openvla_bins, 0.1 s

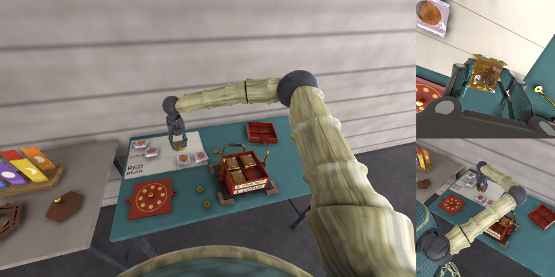R -159 26 855, 0 74 67, 94 -23 25, 51. Base. Head -10 41. Camera 694, 0 -75 -66

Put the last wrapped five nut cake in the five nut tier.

147 126 123 128 128 128 113 128 128 128 128 128
